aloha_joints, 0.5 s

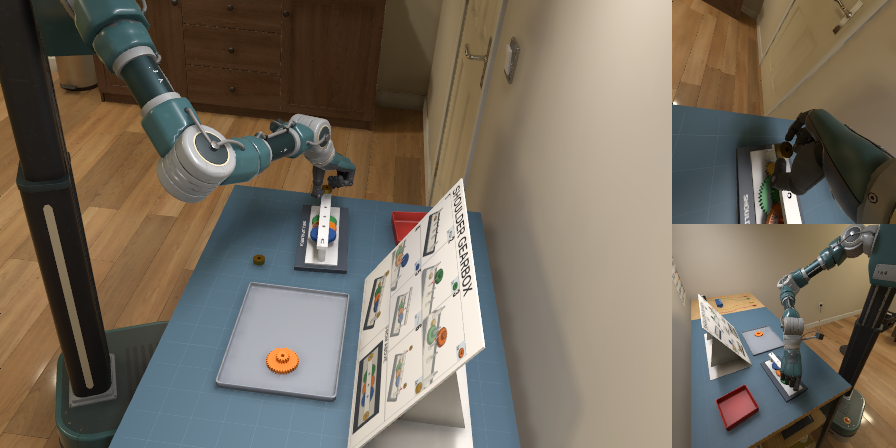R joints 27 49 -53 100 45 -44 10, 501 -150 62, -1 0 -100, 83 56 -1, 17, tips 17 24 106, 17 70 108, 7 43 74, -10 41 65, -21 40 59. Torso joints 826. Base. Camera 85 -1275 801, 30 77 -57, 94 -32 7
[0.469, 0.861, -0.926, 1.750, 0.793, -0.777, 0.171, 0.18, 0.017, 0.024, 0.106, 0.017, 0.070, 0.108, 0.007, 0.043, 0.074, -0.010, 0.041, 0.065, -0.021, 0.040, 0.059, 0.826, 0.000, 0.000, 0.000]

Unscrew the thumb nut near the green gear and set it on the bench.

[0.258, 0.527, -0.691, 1.836, -0.018, -1.410, 1.158, 0.18, 0.017, 0.024, 0.106, 0.017, 0.070, 0.108, 0.007, 0.044, 0.073, -0.010, 0.041, 0.066, -0.021, 0.040, 0.059, 0.826, 0.000, 0.000, 0.000]
